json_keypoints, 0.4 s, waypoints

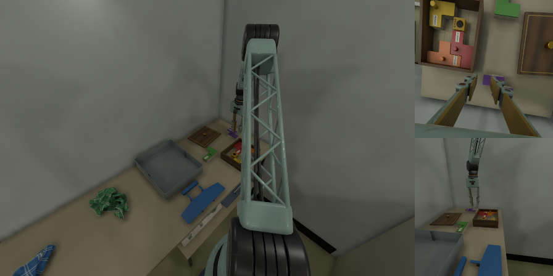R 596 -730 889, -2 1 -100, 100 4 -2, 40. Base. Camera 41 150 1662, 54 -54 -65, -70 -71 0
{"arm": {"points": [598.6, -730.6, 1009.1, 566.3, -730.7, 889.6, 626.7, -728.5, 888.6]}, "base": [0.0, 0.0, 0.000]}

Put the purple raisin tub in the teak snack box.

{"arm": {"points": [656.2, -743.6, 991.9, 626.4, -745.6, 871.8, 686.8, -742.5, 872.0]}}
